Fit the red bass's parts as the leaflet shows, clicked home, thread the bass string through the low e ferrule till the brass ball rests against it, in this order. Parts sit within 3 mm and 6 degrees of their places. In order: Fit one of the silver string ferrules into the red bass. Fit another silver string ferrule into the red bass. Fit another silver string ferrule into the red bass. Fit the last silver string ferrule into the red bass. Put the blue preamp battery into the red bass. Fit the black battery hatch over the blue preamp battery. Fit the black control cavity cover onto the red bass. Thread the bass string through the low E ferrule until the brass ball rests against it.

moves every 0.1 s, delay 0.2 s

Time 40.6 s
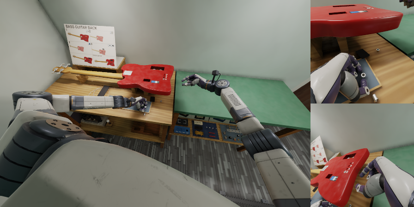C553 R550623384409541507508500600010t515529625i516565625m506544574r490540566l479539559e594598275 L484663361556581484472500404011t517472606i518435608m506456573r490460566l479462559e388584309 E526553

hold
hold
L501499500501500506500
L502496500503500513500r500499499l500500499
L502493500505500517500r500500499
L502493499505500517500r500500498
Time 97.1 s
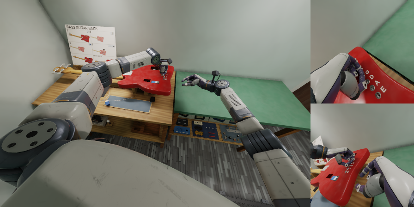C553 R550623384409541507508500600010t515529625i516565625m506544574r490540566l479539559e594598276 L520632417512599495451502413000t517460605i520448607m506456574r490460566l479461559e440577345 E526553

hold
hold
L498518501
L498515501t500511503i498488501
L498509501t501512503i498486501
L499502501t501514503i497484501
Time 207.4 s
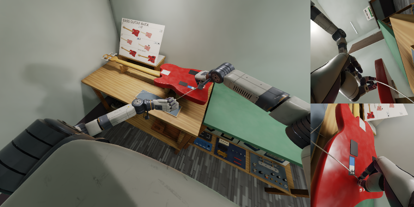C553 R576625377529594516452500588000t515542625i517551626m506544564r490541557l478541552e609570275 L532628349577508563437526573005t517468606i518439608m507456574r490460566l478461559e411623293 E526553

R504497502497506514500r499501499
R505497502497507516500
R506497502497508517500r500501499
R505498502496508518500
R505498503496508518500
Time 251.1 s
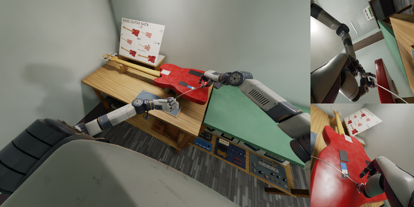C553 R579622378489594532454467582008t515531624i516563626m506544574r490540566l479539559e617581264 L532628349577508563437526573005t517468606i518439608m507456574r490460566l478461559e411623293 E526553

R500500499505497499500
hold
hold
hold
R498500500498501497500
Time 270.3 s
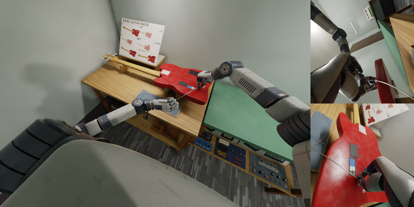C553 R576626377508600505447500585000t517542625i520551626m507544567r491540560l479540554e607572277 L532628349577508563437526573005t517468606i518439608m507456574r490460566l478461559e411623293 E526553

hold
Rt500510496i499490496m500500501r500500501l500500501
R500499500t499500498i498499498m500500506r500499504l500500503
R499499500501500498500t499492499i497509500m500500509r500500507l501499507
R499499499504500495500t499492500i497512500m500500508r500500506l500499506e505493499
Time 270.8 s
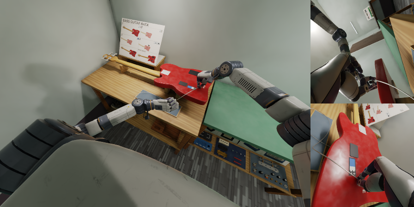C553 R576626377508600505447500585000t516540625i519550625m507543566r490540559l478540553e607572277 L532628349577508563437526573005t517468606i518439608m507456574r490460566l478461559e411623293 E526553

R498499499506500491500t499492500i496514499l500499504
R498499498507500489500t500496500i498506499r500500502
R498499498507500489500t500499500i499501500
R499500499506500491500r500500501
hold
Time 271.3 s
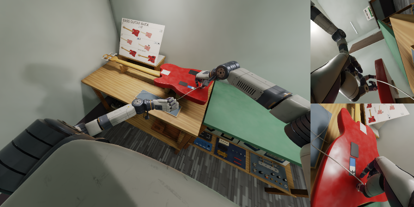C553 R576625377522597514447500585007t515531624i515563625m507543574r490540565l478539559e609569276 L532628349577508563437526573005t517468606i518439608m507456574r490460566l478461559e411623293 E526553

hold
hold
Rt500505500i500496500
hold
Rt500505500i500496500
Rt500505500i500495500
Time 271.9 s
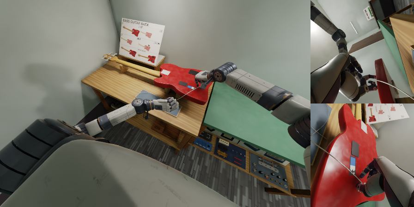C553 R576625377526595516447500585003t515534625i516560625m507543574r490540566l478539559e610568275 L532628349577508563437526573005t517468606i518439608m507456574r490460566l478461559e411623293 E526553

Rt500505500
Rt500505500i501495500
Rt500505500i501495500
Rt500506499i501495499
Rt500506499i501493498
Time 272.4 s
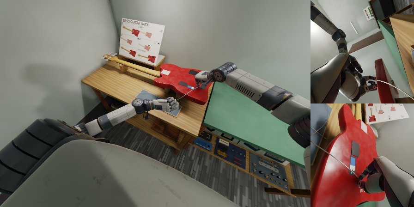C553 R576625377526595516447500585000t515540625i516555626m507543574r490540566l478539559e610568275 L532628349577508563437526573005t517468606i518439608m507456574r490460566l478461559e411623293 E526553

Rt500504499i500495499
Rt501508497i501491497m500500499r500500499l501500499
Rt501512495i502487495m500500497r500500497l501500497
Rt501514495
Rt502516496i502489496m500500497r500500497l501500497
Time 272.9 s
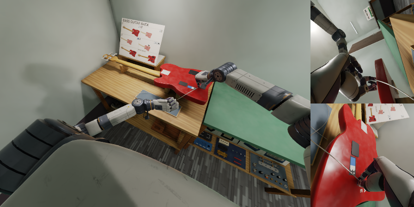C553 R576625377526595516447500585000t514539625i517550625m507543573r490540565l479539558e610568275 L532628349577508563437526573005t517468606i518439608m507456574r490460566l478461559e411623293 E526553

Rm500500497r500500497l501501497
Rm500500497
Rt502516495i502488496m500500497r500500497l500500498
R500500500499500501500m500500497r500501497l500500498
R502500501497501504500m500500497l500500498
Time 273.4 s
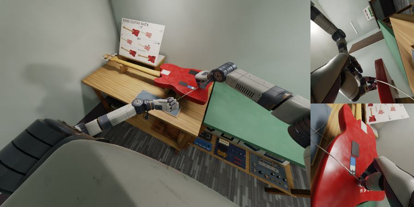C553 R576625377526595516447500585000t514541626i517551625m507544568r490540560l479540554e610568275 L532628349577508563437526573005t517468606i518439608m507456574r490460566l478461559e411623293 E526553

R503500503495502508500m500500497r500501498l500501498
R503500503495502509500
R503501503494502509500m500501498r499501499l500501499
R504501503494502509500r499501499l500501499
R504501503495502510500m500501499
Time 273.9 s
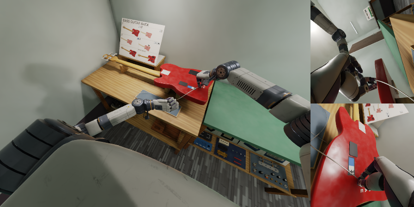C553 R576625378515599509449500586000t514541626i517551626m507544564r490541557l479541551e608570277 L532628349577508563437526573005t517468606i518439608m507456574r490460566l478461559e411623293 E526553

R503501503495502510500r500501499
R503501502496501508500r500502499
hold
hold
R500500501
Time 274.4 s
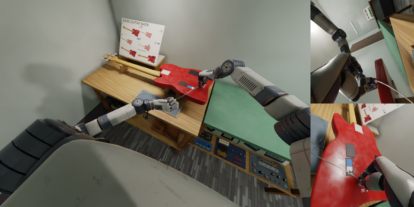C553 R577626379501600501451500587000t514541626i517551626m507545563r490543556l478541551e605572278 L532628349577508563437526573005t517468606i518439608m507456574r490460566l478461559e411623293 E526553

hold
hold
R500500500499501502500
R499500499498501503500
R498501499497501504500
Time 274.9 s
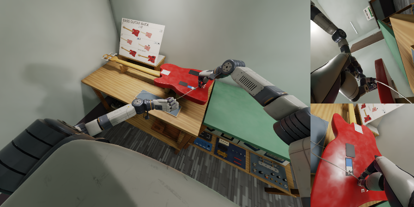C553 R577626379501600501451500587000t514541626i517551626m507545563r490543556l478541551e605572278 L532628349577508563437526573005t517468606i518439608m507456574r490460566l478461559e411623293 E526553

R498501499497501504500
hold
hold
hold
hold
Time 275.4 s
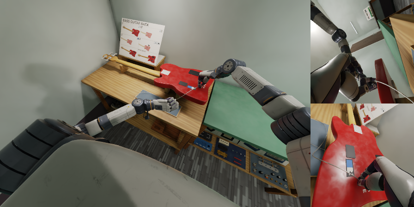C553 R577626378496600497452500588000t514541626i517551626m507545563r490543556l478541551e604573279 L532628349577508563437526573005t517468606i518439608m507456574r490460566l478461559e411623293 E526553

hold
R502500502498504504500
R504500503497508507500
R504500504496508508500
R503500503497506508500
R503500502497505507500
R503500502497505507500
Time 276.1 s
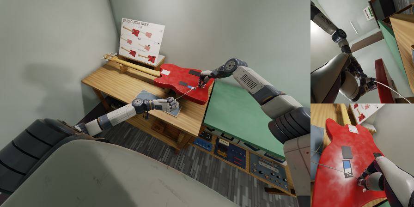C553 R577626379485599494461500592000t514541626i517551626m507545563r490543556l478541551e602574280 L532628349577508563437526573005t517468606i518439608m507456574r490460566l478461559e411623293 E526553

R503500502497505508500
R503500502497506510500
R503500502497506510500
R503501501496505510500
R502501501497505511500
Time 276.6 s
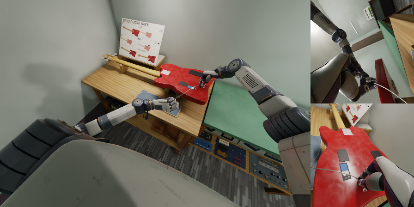C553 R578626380470595491470500595000t514541626i517551626m507545563r490543556l478541551e600575281 L532628349577508563437526573005t517468606i518439608m507456574r490460566l478461559e411623293 E526553

R502501501497504510500
R502500501498503506500
hold
hold
R500500500
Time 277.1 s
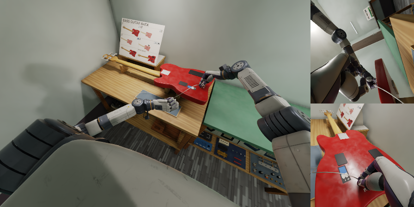C553 R579626380458590489475500597000t514541626i517551626m507545563r490543556l478541551e598576282 L532628349577508563437526573005t517468606i518439608m507456574r490460566l478461559e411623293 E526553

hold
R501500500500501503500
R502501501498504508500
R504501501497506512500
R504501501497506514500
R504501501498506513500
R503502500498505511500
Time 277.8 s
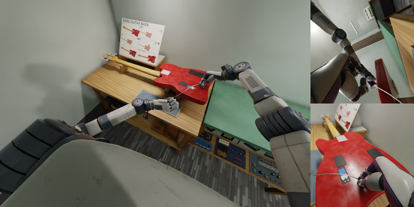C553 R579625381447584490481500598000t514541626i517551626m507545563r490543556l478541551e596577283 L532628349577508563437526573005t517468606i518439608m507456574r490460566l478461559e411623293 E526553

R504502500498504509500
R503501501499503509500
R502501501499503507500
hold
hold
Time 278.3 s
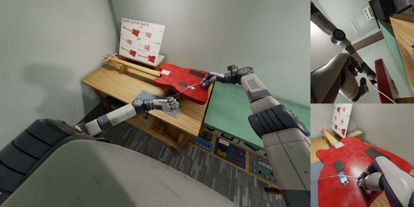C553 R580626381432573492488500599000t514541626i517551626m507545563r490543556l478541551e589576287 L532628349577508563437526573005t517468606i518439608m507456574r490460566l478461559e411623293 E526553

hold
hold
R500501500
hold
hold
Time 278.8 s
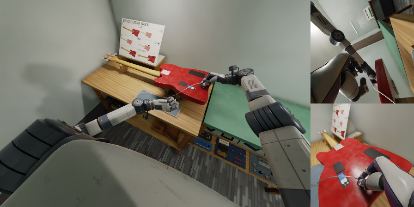C553 R581626381431572492489500599000t514541626i517551626m507545563r490543556l478541551e590576287 L532628349577508563437526573005t517468606i518439608m507456574r490460566l478461559e411623293 E526553

hold
R501501499500502504500
R502502499500503507500e499503499
R504503499500504506500
R503502501500503503500
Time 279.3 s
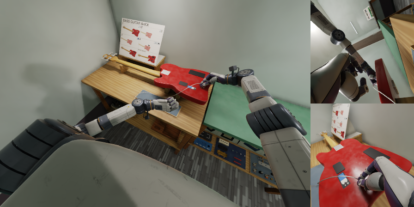C553 R581626381428569494492500600000t514541626i517551626m507545563r490543556l478541551e591578286 L532628349577508563437526573005t517468606i518439608m507456574r490460566l478461559e411623293 E526553

R503503501
R501503501
hold
R501503500
hold
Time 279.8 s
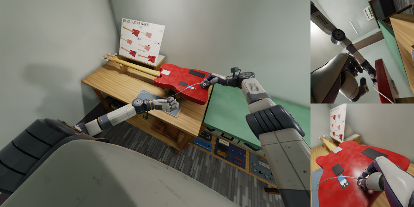C553 R581626381426567496494499600000t514541626i517551626m507545563r490543556l478541551e590578286 L532628349577508563437526573005t517468606i518439608m507456574r490460566l478461559e412623294 E526553

hold
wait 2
R502504500
hold
R501505499
hold
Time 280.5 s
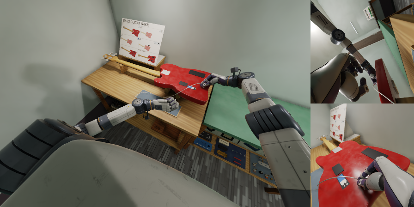C553 R582626381426567496494499600000t515541626i517551626m507545563r490543556l478541551e590578286 L532628349577508563437526573005t517468606i518439608m507456574r490460566l478461559e412623294 E526553

hold
R501502500e505505496
R500500501
R500500501t501509497i501493497m500500502r500499502l500499501
Rt501499499i499503500m500499506r500499503l501499503
